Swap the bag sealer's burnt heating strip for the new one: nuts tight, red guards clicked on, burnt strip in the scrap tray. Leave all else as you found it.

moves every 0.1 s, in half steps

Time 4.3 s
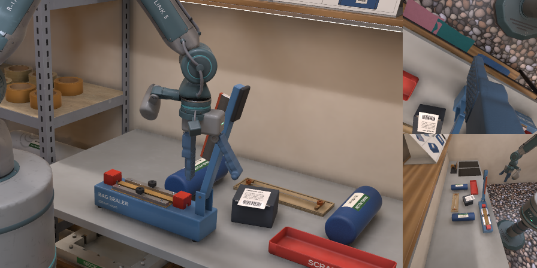C520 R504641565499600500405499531090e442505559

R498498498500500500460
R496482500
R496458502500502500500
R494426506500506500500
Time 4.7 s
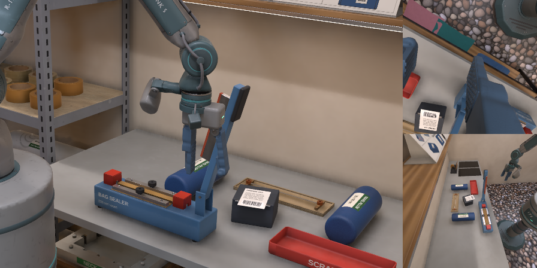C520 R504636566499600500405499532050e440503559

R493404512500508500500
R492390524500508500500
R489386535500508500500
R484392553500510500500
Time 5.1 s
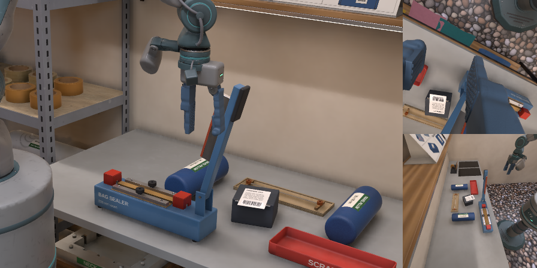C520 R502614571500600500407500538050e426497559

R481402569500510500500
R478416583500508500500
R475428594502508500500
R472444604502510500500
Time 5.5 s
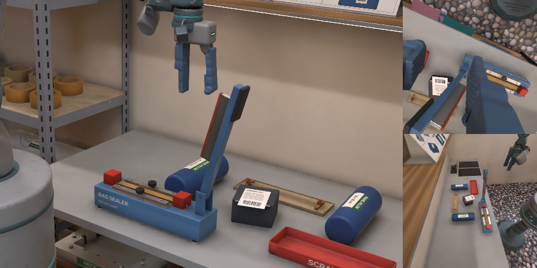C520 R498597590500600500410500544050e416494562

R470458610502510500500
R470472616502508502500
R469482618502508502500
R470490614502508500500
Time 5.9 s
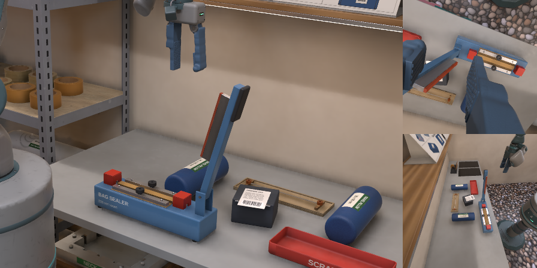C520 R492592614500600499413500550050e415494568

R470496606502508500500
R474498586502506500500
R481500563502504500500
R489498535
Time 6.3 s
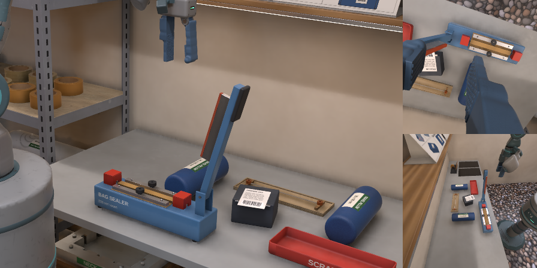C520 R488592630500600499415501553050e417496574

hold
R496498502
hold
hold
hold
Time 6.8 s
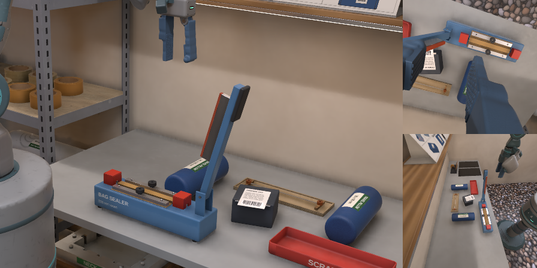C520 R487592631500600500415500553050e417496575

hold
R496496498
hold
R494496498
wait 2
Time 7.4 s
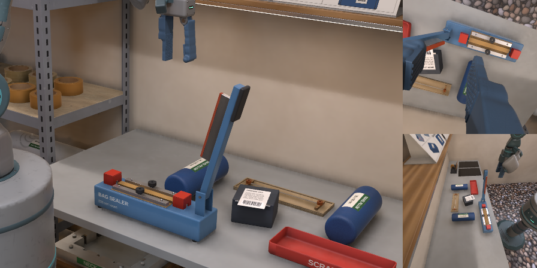C520 R487592631500600500415500553050e416496575

R498498498 B500501500
B503507500
B509517500
B515528500
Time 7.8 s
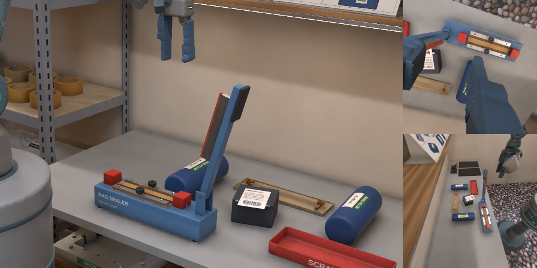C520 R485592632500600500415500553050e414496577

B519539500
B523548500
B527554500
B529557500
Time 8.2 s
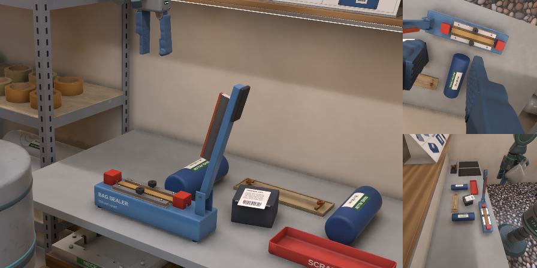C520 R469592648500600500415500553050e399496592

B530559500
B529559500
B527555500
B524549500
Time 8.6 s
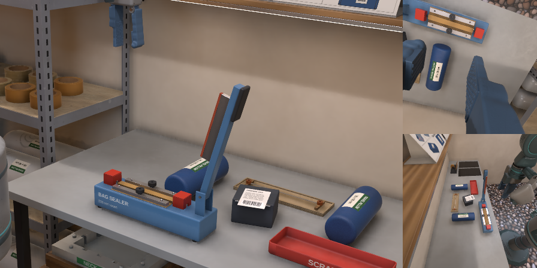C520 R450592667500600500415500553050e380496611

B521541500
B516532500
B510520500
B504509500
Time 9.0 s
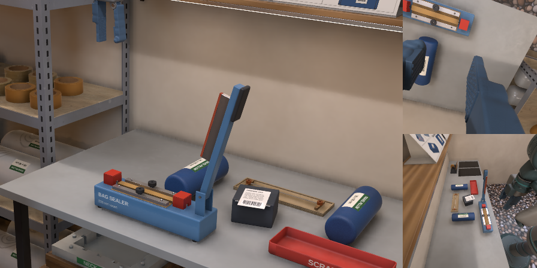C520 R439592678500600499415501553050e369496622

R502498494502502500500
hold
hold
R496498502
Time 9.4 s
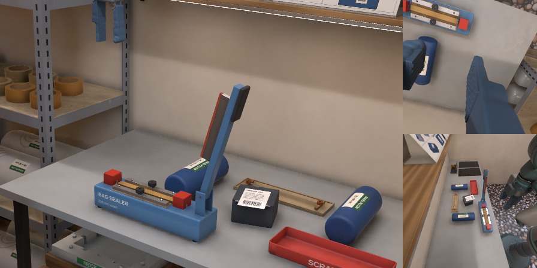C520 R439592678500600500416500554050e368496622

hold
hold
hold
hold
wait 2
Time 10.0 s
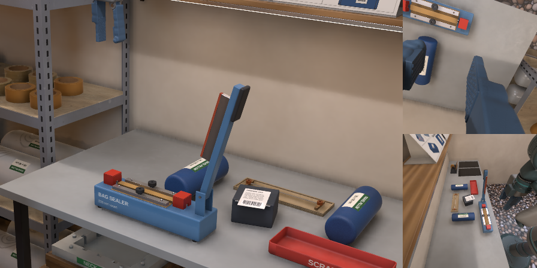C520 R439592678500600500416500554050e368496622

R496502498
R496508498e502512502
R496516498e502522502
R496524498e502532502
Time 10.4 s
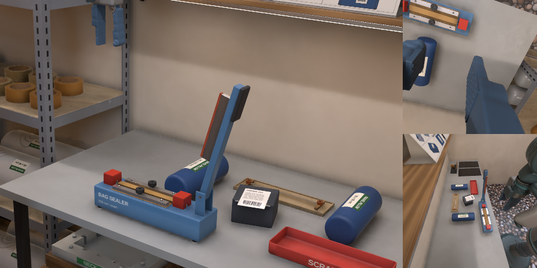C520 R439595678500600500416500554050e368498622

R498532500e502538502
R498540500e504544502
R496546498e504546502
R496552498e504546504
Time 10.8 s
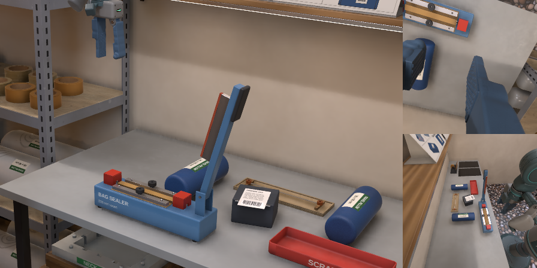C520 R439604678500600500416500554050e368507622

R496550498e504546504
R498546498e504546502
R498540498e502544502
R496540498e502544502
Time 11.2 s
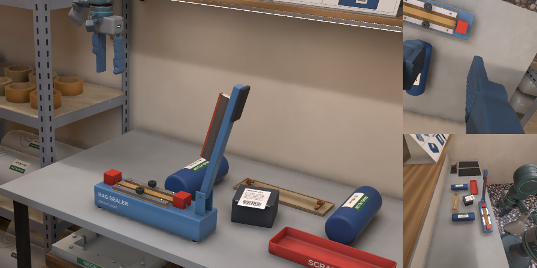C520 R439614678500600500416500554050e369516622

R496536500e500544502
R496538500e502544502
R498538500e502544502
R496542498e502544502
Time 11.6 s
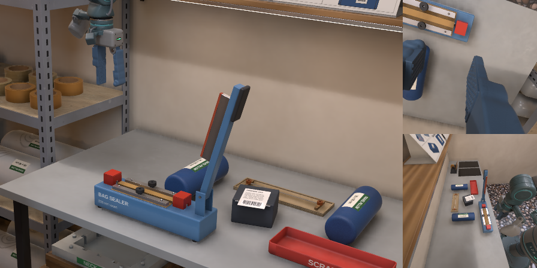C520 R439623678500600500416500554050e369525622

R496544498e502544502
R496540498e502544502
R498538498e502544502
R498540500e502544502
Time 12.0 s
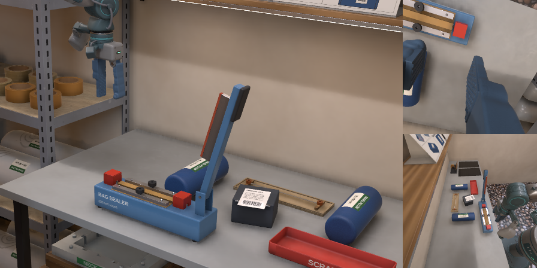C520 R439632678500600500416500554050e369534622

R498540500e502544502
R496538498e502544502
R496540498e502544502
R498540498e502544502
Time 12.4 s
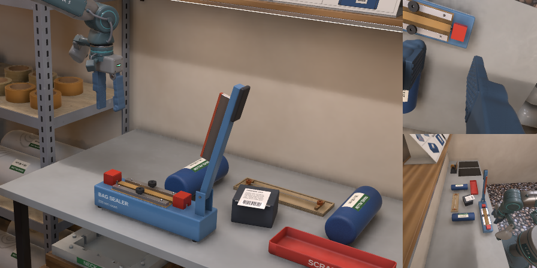C520 R439641678500600500416500554050e369543622

R498540500e502544502
R498540498e502544502
R496542498e502544502
R496540498e502544502
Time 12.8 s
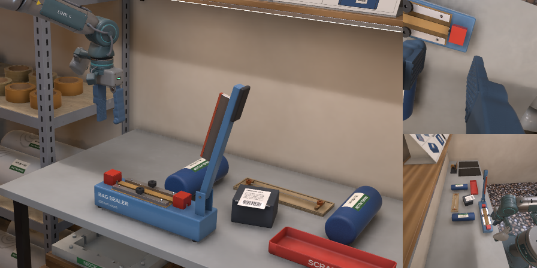C520 R439651678500600500416500554050e369552622

R498538500e502544502
R498538500e502544502
R498540498e502544502
R496542498e502544502
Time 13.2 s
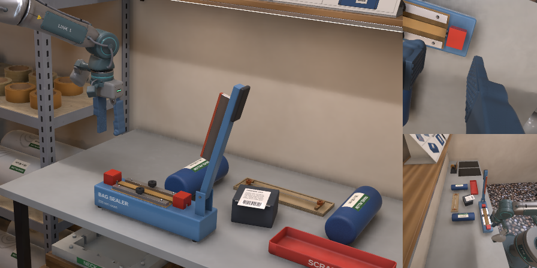C520 R439659678500600500416500554050e369561622

R496540498e502544502
R498540500e502544502
R498536500e502544502
R498532500e500544500
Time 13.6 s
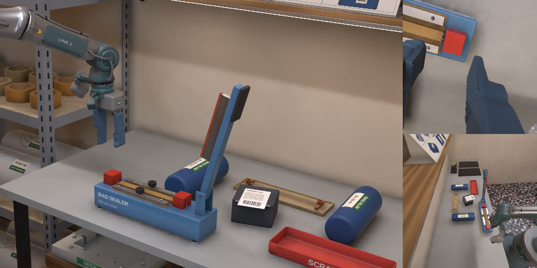C520 R439668678500600500416500554050e369570622

R496524498e498538500
R496516498e500526500
R498506498
hold
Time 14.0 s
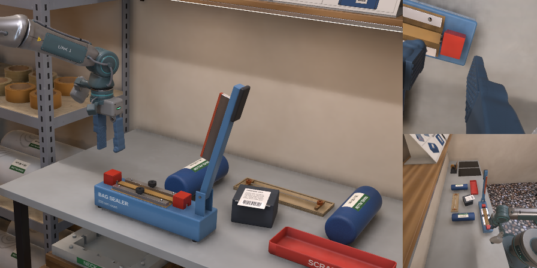C520 R439671678500600500416500554050e368576622

R498500500
hold
hold
hold
R506500494
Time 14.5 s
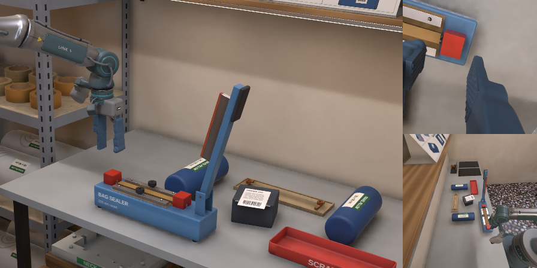C520 R439671678500600500416500554050e368576622

R513500491500498500500
hold
hold
hold
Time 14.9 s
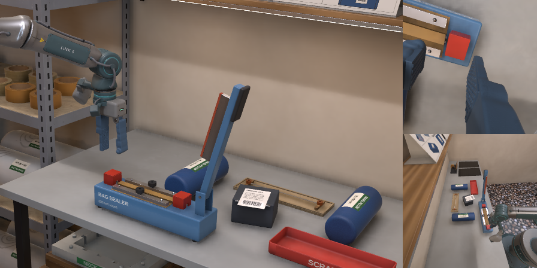C520 R441672677500600500415500553050e369576622

R498498498
hold
hold
R498516502
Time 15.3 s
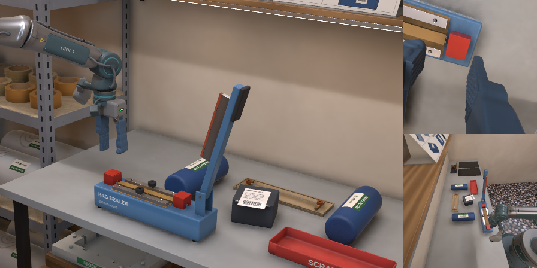C520 R441672677500600500415500553050e369576622

R498536504
R500552504
R500558502
R500554500
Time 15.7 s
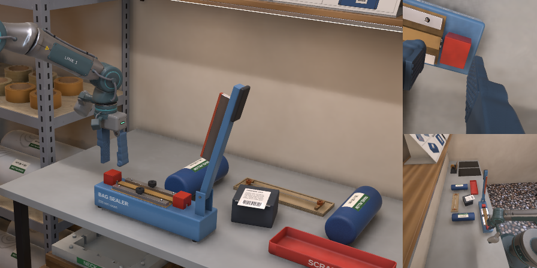C520 R441684678500600500415500553050e373578625

R498544500
R498534498
R500530496
R502526496
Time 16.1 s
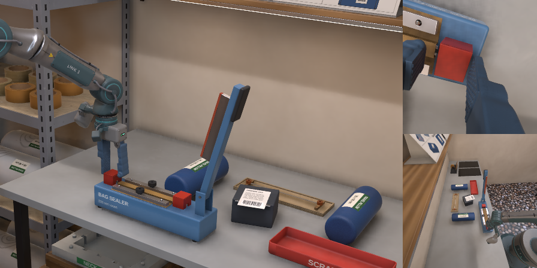C520 R442691677500600500415500553050e376579627

R502524498500500500460
R500514498500500500460
R498502498500500500460
R496496498502500500460
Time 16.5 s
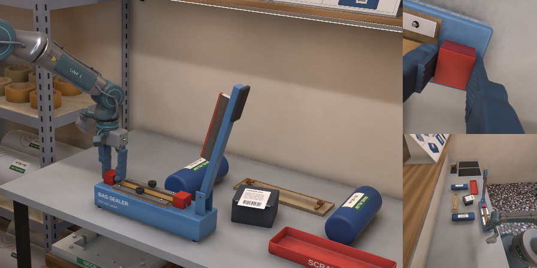C520 R442694677499600500415500553035e377580628

R496496498500500500490
R496500498500500500490
R496500500500500500490
hold
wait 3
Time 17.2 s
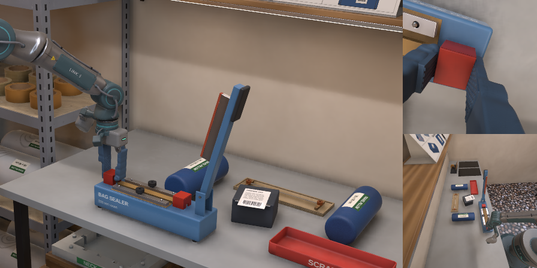C520 R442694677500600500415500553034e377580628

R496484500
R496470500
R496458500
R494458504
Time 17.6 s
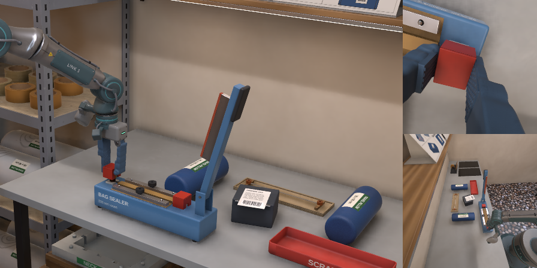C520 R442688677500600500415499553034e375579626

R475468514
R450484530
R425514545500500498500
R416544552502500498500
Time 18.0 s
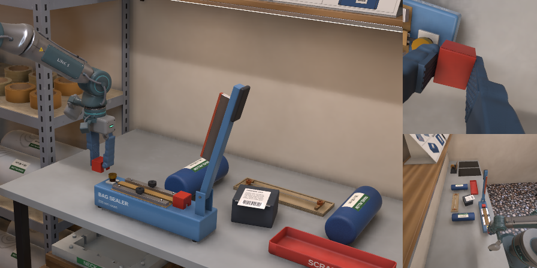C520 R430688684501600500416501554034e370577627

R431576543
R454594527
R475590512504500500500
R490570503
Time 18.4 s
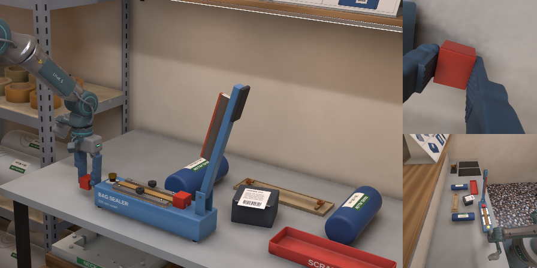C520 R422706690501600501415500553034e372580634

R496544500
R498524500
R498508498
hold
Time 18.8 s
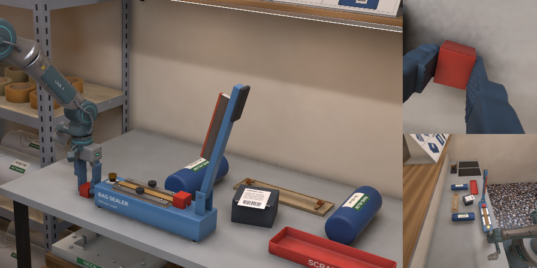C520 R422711690501600502416500554034e374582637

hold
R498498500
R498498500500502500510
R498498500500500500503
R498496500500500500500
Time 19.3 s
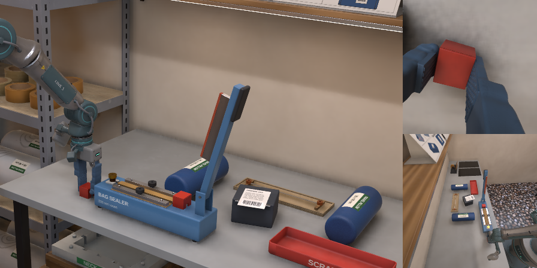C520 R422711690501600502416500554042e374582637

hold
hold
R498498498
hold
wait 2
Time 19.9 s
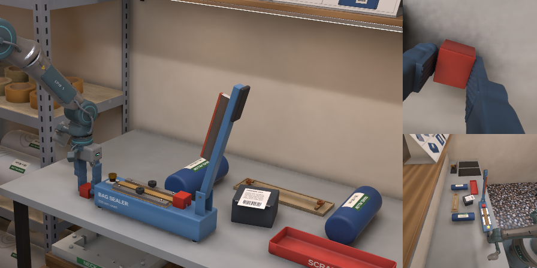C520 R422711690501600502416500554038e374582637

R496474500500500500507
R496448500500500500513
R500430496
R511428489
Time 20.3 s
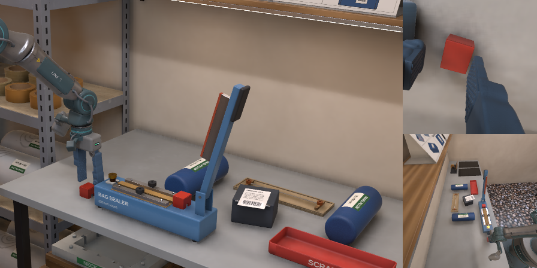C520 R422701689501600502416500554051e371579633

R534422476
R557420462
R576430449
R588446442498500500500
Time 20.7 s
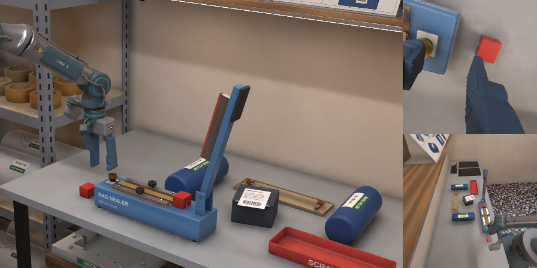C520 R435686681500600502416499554051e370577626

R595460437
R597470435
R599478433498500500500
R601484433
